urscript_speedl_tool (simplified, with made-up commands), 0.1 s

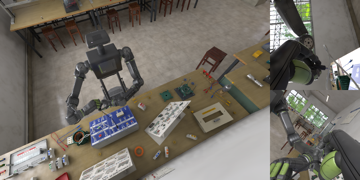R -313 872 399, 51 75 42, 57 -66 49, 0, tips 16 42 107, 20 51 108, 7 45 63, -10 43 56, -22 42 51. L -350 1017 413, -66 52 -54, 72 23 -66, 0, tips 15 -39 123, 22 -58 126, 5 -47 125, -12 -47 122, -27 -49 109. Base. Camera 2018, -4 86 51, 100 4 0

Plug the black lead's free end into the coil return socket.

right: speedl(in_tool([0.000, 0.000, 0.000, 0.00, 0.00, 0.00]), a=5)
right: rq_move(232)
right: set_thumb([-0.015, -0.130, 0.015])
right: set_index([-0.019, 0.136, 0.019])
right: set_middle([0.000, -0.010, 0.032])
right: set_ring([0.000, -0.006, 0.027])
right: set_little([0.001, -0.010, 0.031])
left: speedl(in_tool([0.000, 0.000, 0.000, 0.00, 0.00, 0.00]), a=5)
left: rq_move(255)
left: set_thumb([0.000, 0.000, 0.000])
left: set_index([0.000, 0.000, 0.000])
left: set_middle([0.000, 0.000, 0.000])
left: set_ring([0.000, 0.000, 0.000])
left: set_little([0.000, 0.000, 0.000])
set_base([0.000, 0.000, 0.00])
